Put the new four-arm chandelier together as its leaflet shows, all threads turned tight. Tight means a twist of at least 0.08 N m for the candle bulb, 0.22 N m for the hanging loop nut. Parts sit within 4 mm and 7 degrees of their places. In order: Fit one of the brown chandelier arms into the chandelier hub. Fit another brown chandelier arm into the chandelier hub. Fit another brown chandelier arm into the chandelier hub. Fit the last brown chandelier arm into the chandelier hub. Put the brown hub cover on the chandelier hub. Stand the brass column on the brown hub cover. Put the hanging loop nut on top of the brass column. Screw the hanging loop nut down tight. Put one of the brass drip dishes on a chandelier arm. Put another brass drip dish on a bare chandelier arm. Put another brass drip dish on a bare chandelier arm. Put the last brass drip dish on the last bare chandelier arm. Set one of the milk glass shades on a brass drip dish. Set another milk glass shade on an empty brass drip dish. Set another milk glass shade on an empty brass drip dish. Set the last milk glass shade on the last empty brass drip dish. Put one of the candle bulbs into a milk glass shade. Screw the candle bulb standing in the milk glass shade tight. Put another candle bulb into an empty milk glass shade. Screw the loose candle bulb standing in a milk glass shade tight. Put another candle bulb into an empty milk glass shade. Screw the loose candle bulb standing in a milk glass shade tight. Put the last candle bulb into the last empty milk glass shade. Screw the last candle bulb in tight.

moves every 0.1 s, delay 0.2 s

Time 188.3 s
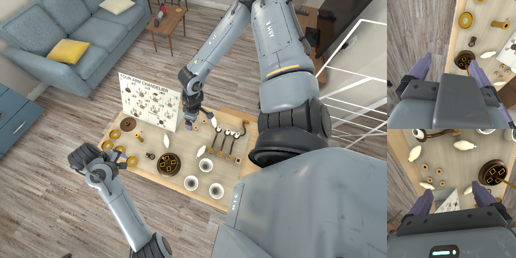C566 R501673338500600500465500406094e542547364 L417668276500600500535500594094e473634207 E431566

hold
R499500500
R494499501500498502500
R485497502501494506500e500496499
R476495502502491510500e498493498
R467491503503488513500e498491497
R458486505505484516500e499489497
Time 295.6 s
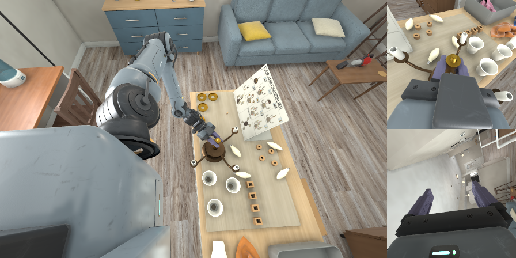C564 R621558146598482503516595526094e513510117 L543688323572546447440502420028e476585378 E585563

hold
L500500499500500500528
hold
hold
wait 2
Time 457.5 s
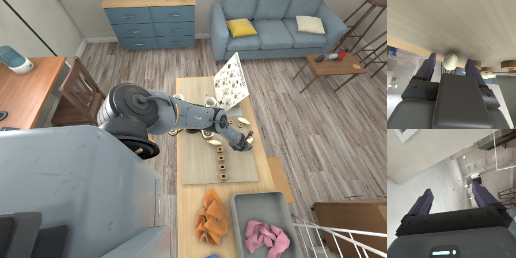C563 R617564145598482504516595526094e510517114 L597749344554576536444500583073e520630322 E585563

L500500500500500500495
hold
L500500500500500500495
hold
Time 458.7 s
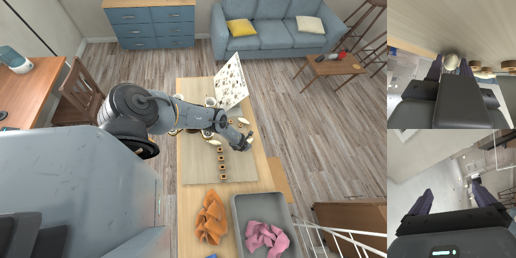C563 R617564145598482504516595526094e510517114 L597749344554576536444500583044e520630322 E585563

L500500500500500500496
hold
L500500500500500500496
hold
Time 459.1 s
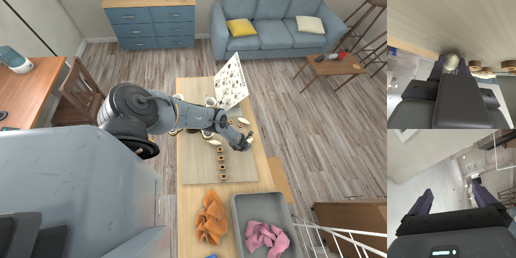C563 R617564145598482504516595526094e510517114 L597749344554576536444500583036e520630322 E585563

L500500500500500500496
hold
L500498500500500500496
L500485500
L500469502500499500505
L498454506498497499500
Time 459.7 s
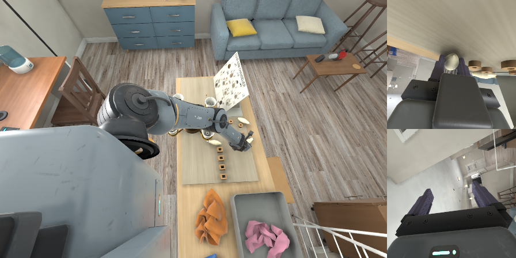C563 R617564145598482504516595526094e510517114 L597748344554576536444500583033e520630322 E585563

L493447508495495497500e496452553
L484449516489489493500
L476456524483481488500
L472465527478476485500
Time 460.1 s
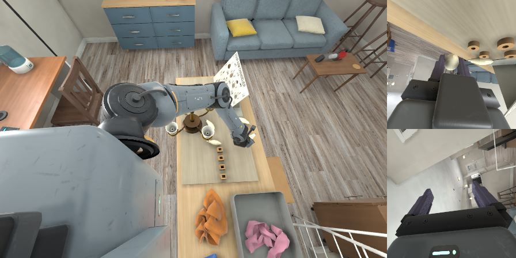C563 R617564145598482504516595526094e510517114 L595730346554576536440504580033e521612343 E585563

L473471527474473483500
L475474525472472483500
L476476524472472484500
L477477523471472484500
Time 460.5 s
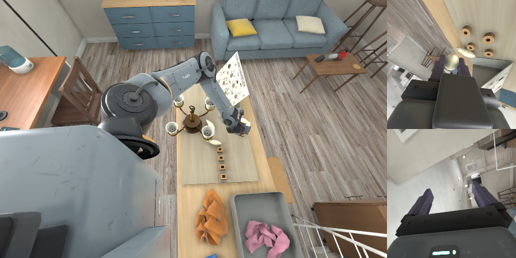C563 R617564145598482504516595526094e510516114 L584714357558575532422540549033e503600363 E585563

L477478523470471484500
L477481524469472485500
L477483523468472486500
L476485524468473487500
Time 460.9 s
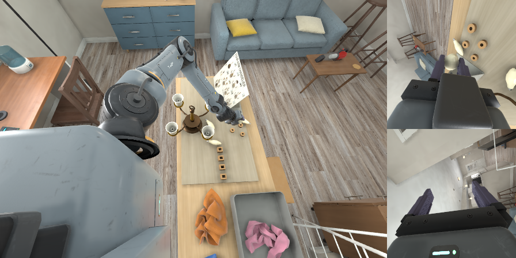C563 R617564145598482504516595526094e510516114 L573703367564572526427568490033e484594372 E585563

L475487525468473488500
L473488526468473488500
L471490528467474489500
L469493531468476490500
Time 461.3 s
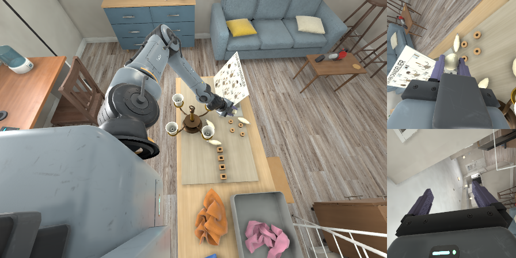C563 R617564145598482504516595526094e510516114 L563697378569570519458560432033e471586376 E585563

L466495534469477491500
L464499535473480493500
L464503535479485495500
L467508532487491497500
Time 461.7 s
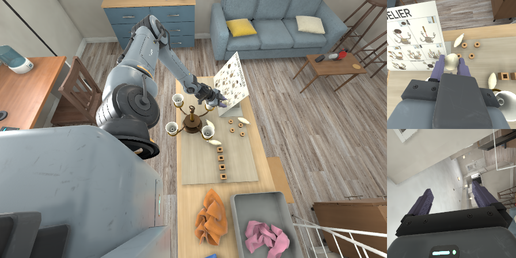C563 R617564145598482504516595526094e510516114 L549693391574567513498521402033e462580376 E585563

L472513527494495499500
L482518518
L490521510
L496514504
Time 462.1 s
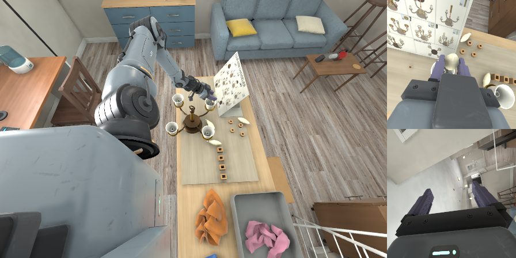C563 R617564145598482504516595526094e510516114 L534696405575565510514499401033e461581376 E585563

L499505501e506506500
hold
hold
hold
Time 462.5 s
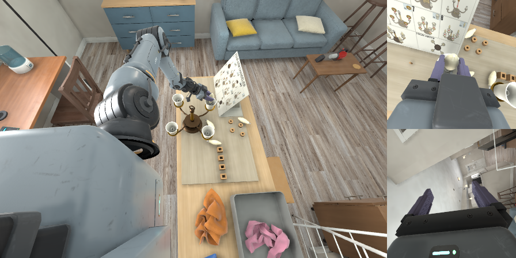C563 R617564145598482504516595526094e510516114 L531702408575565511514499401033e464587376 E585563

hold
hold
L500501500
L499503500501500499500
L500505500
